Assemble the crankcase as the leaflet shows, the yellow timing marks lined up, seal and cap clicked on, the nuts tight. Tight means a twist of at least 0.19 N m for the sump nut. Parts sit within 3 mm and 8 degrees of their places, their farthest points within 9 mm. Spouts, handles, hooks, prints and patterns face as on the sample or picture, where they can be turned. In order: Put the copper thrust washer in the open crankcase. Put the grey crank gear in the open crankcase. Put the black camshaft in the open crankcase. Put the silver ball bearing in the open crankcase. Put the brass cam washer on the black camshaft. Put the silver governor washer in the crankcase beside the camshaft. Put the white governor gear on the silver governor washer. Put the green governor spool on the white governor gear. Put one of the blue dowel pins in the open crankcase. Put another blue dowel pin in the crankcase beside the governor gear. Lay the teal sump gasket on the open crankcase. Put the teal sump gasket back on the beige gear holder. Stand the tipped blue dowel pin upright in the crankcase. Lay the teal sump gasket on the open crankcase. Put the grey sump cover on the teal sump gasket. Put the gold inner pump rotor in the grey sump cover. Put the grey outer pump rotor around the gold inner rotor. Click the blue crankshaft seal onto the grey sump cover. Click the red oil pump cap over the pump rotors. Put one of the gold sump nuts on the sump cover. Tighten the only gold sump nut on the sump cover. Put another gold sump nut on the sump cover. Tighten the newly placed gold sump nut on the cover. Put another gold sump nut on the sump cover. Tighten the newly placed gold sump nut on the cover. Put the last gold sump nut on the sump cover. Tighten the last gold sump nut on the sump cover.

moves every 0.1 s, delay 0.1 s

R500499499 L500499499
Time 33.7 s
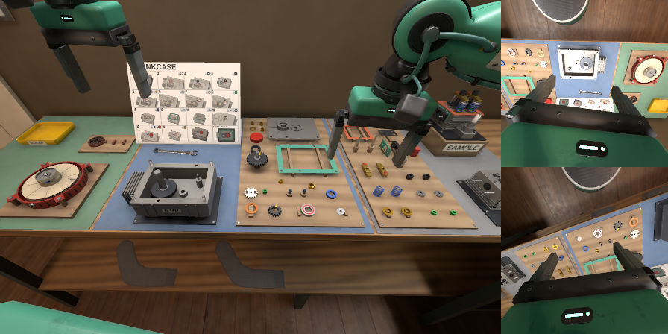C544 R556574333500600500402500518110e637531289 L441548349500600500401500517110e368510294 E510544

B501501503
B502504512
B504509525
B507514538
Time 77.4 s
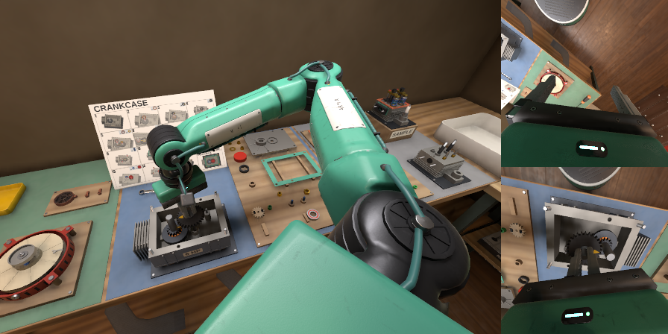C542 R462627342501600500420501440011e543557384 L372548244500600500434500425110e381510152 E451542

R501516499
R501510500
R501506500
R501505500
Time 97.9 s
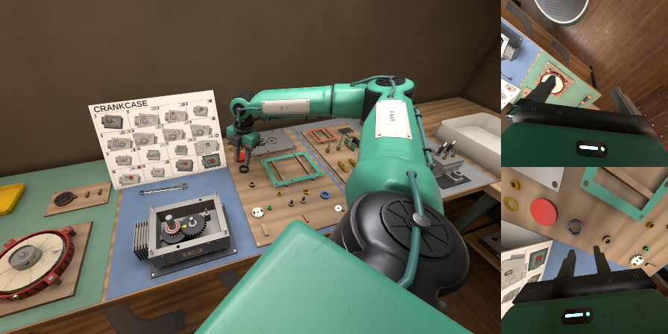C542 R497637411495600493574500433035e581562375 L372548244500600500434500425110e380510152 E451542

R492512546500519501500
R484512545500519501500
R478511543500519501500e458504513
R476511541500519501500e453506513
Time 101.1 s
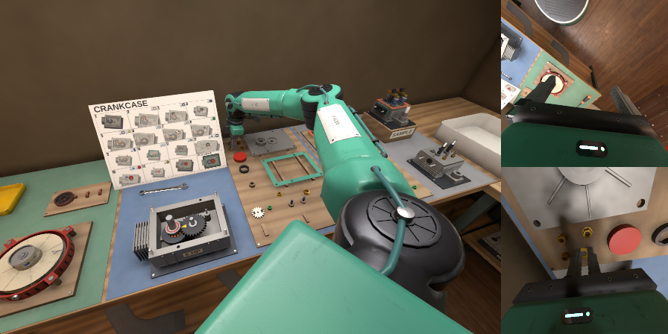C542 R484652448488599497529500404001e549570383 L372548244500600500434500425110e381510152 E451542

R500501499
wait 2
R500501499500500500540
R500501499500500500540
R500501499500500500537
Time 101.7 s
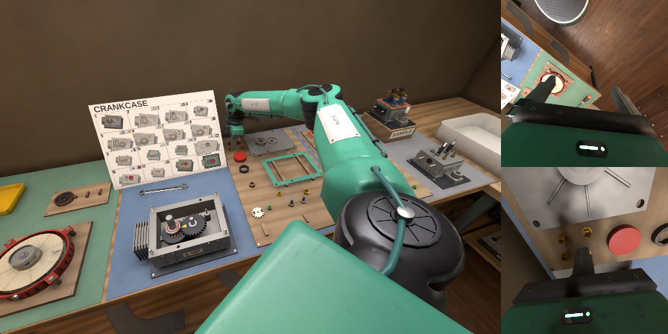C542 R484652448488599496529500404014e549570383 L372548244500600500434500425110e381510152 E451542

hold
hold
hold
hold
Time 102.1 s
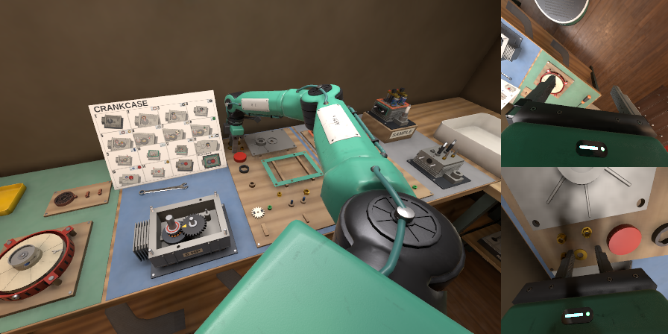C542 R484652448488599496529500404041e549570383 L372548244500600500434500425110e381510152 E451542

hold
R501493499
R500487499
R499486498
R498490497
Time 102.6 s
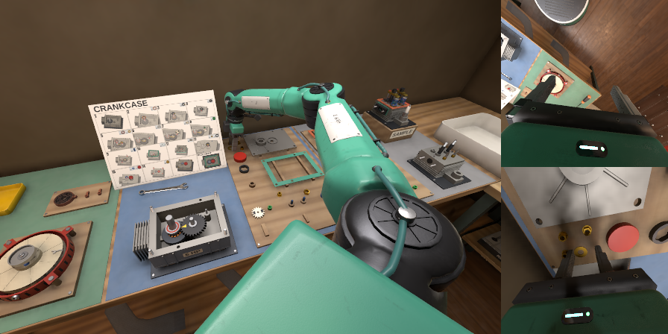C542 R484649448488599496529500404041e550568383 L372548243500600500434500425110e381510152 E451542

R498494498500501500500
hold
hold
hold
R501498499500500500494
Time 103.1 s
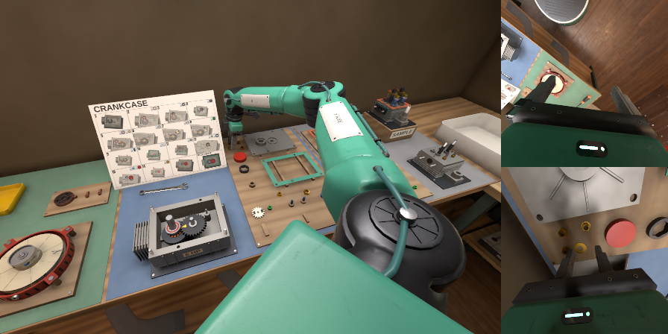C542 R483648448488599496528500404041e550568383 L372548243500600500434500425110e381510152 E451542

hold
hold
hold
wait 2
R498506502501500500505
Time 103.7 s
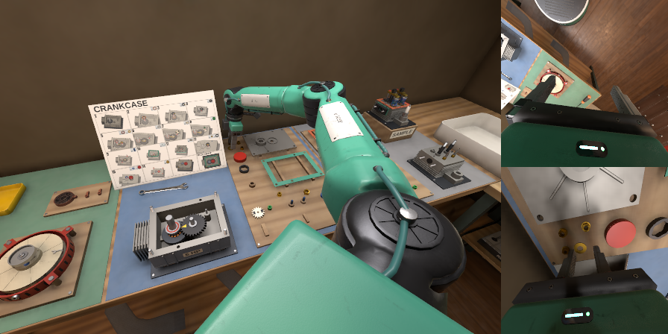C542 R483648448488599496528500404035e550568383 L372548243500600500434500425110e381510152 E451542

R497512505
R497513504
R498510502
R499510500
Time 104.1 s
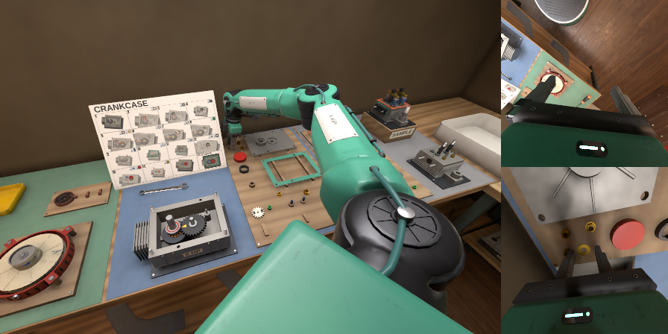C542 R482651450488599498528501404039e547570384 L372548244500600501434500425110e380510153 E451542

R500509500499499500500
R500509500
hold
R500507500498500499460
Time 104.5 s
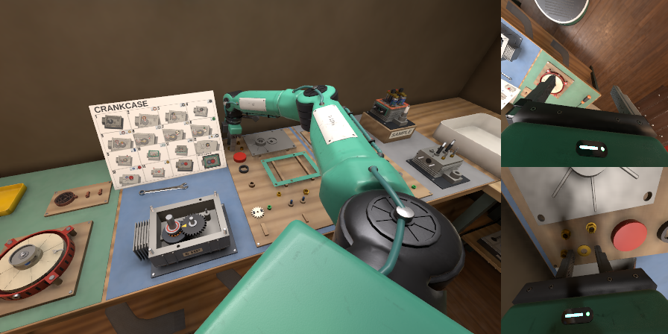C542 R482653450488599498529501404040e546570384 L372548244500600500434500425110e380510153 E451542

R500502499500500500500
hold
hold
hold
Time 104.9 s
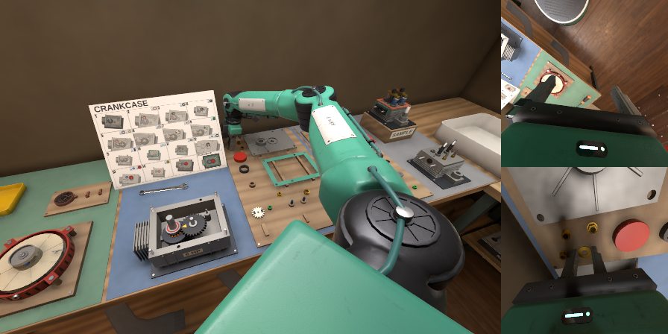C542 R482653450488599497529500404026e546571383 L372548244500600500434500425110e381510152 E451542

hold
R500494499
R501486499
R502477498500498500500
R502473496500497500500
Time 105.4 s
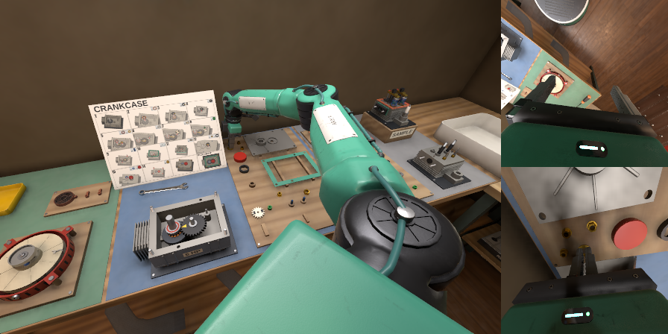C542 R482649450488599497529501404000e548568383 L372548243500600500434500425110e381510152 E451542

R501480496
R501491497500499500500
hold
hold
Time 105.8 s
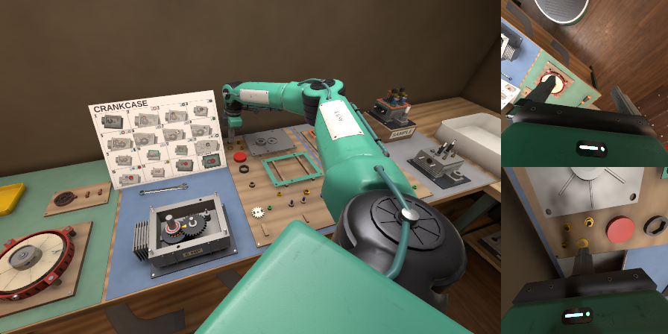C542 R482643449488599497532501405000e549566383 L372548243500600500434500425110e381510152 E451542

R499503499500501500536
R498506500
R497508500500501499500
R496508500500501499500
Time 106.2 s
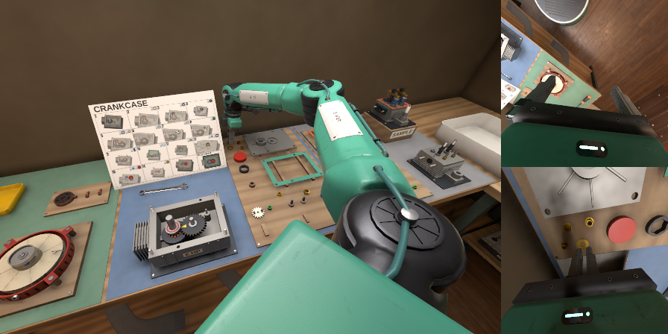C542 R482645449488599497531500405030e547567383 L372548243500600500434500425110e381510152 E451542

R497507500500501499500
R498504500
hold
R500500499
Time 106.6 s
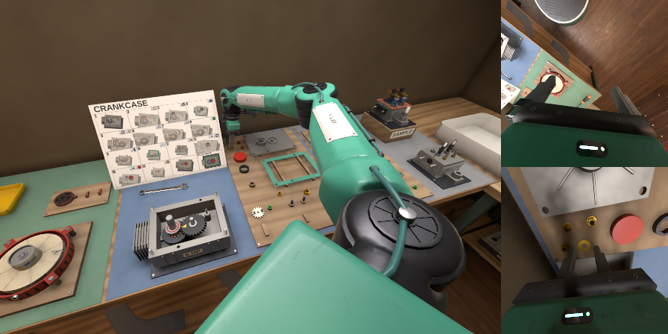C542 R480648450490599497530500405036e545569383 L372548243500600500434500425110e381510152 E451542

hold
hold
hold
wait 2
R500505498500501500500
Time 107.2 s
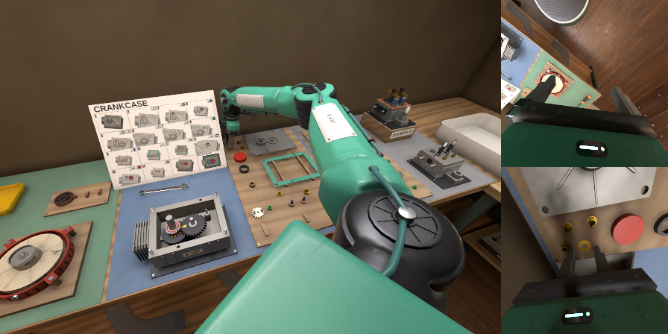C542 R480648450489599497530500405036e545569383 L372548243500600500434500425110e381510152 E451542

R499511498501501500500
R499512498
R499508498
R500504499
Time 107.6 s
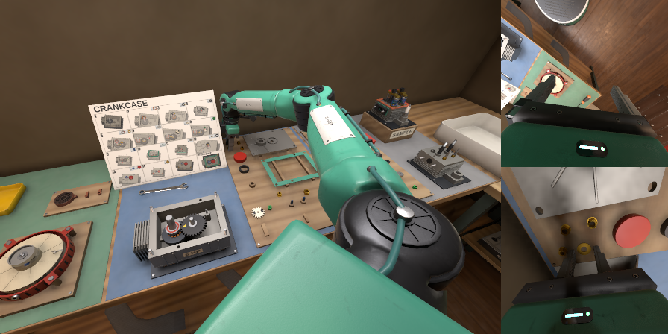C542 R480653449490599497529501404036e544571383 L372548243500600500434500425110e381510152 E451542

hold
hold
hold
R500502499500500500464
hold
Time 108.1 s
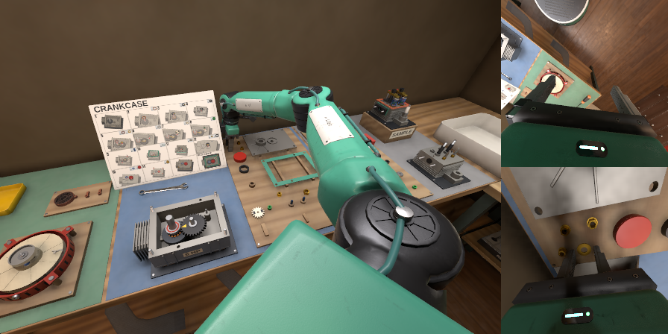C542 R480653450490599497529500404036e543571383 L372548244500600500434500425110e381510152 E451542

hold
hold
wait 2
R501496499
R502489500
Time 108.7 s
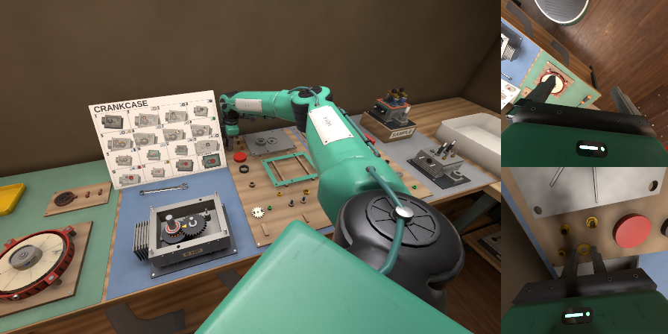C542 R480653450490599497529500404026e544571384 L372548244500600500434500425110e381510152 E451542

R505480501
R507474499
R510471492
R513470483
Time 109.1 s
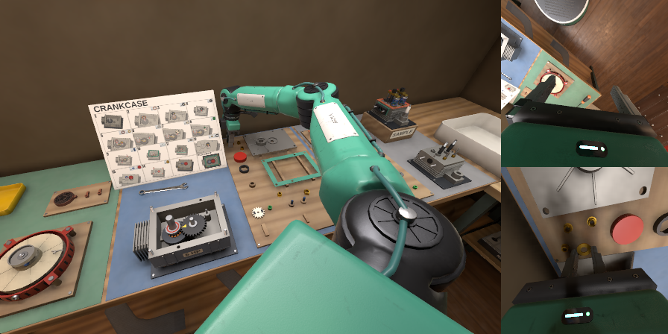C542 R482645449490599497529501404026e549566383 L372548243500600500434500425110e381510152 E451542

R517472471
R519475460
R520478453
R517480449499499500500
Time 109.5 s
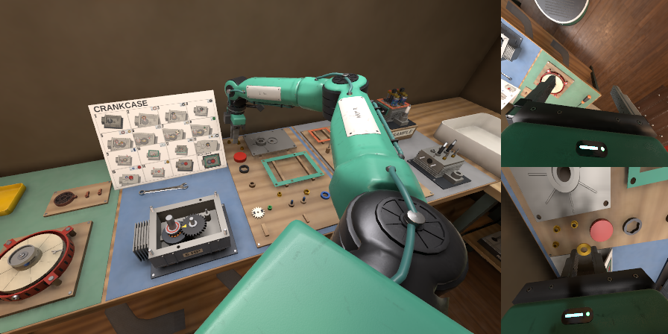C542 R488634436490599498529501404026e568561379 L372548243500600500434500425110e381510152 E451542

R511483447499494500500
R504486445499488500500
R495488445499485500500e514496494
R489491444499484499500e504496498
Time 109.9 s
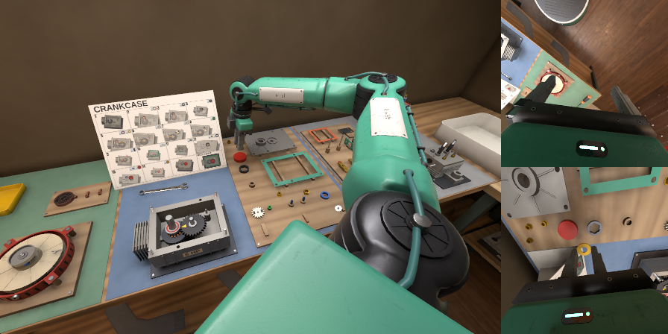C542 R492628415489599497539501408026e580560375 L372548244500600500434500425110e380510152 E451542

R483494445500484499500e497495501
R479496445500485500500
R477496447499485500500
R478496447499484500500
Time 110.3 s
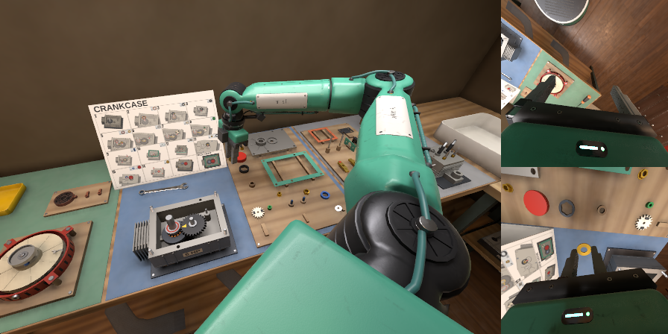C542 R484625392491599495558501419026e578559376 L372548244500600500434500425110e381510152 E451542

R478496447499484500500
R478497447500485500500
R478497447500485500500
R479497448499485500500e468495509
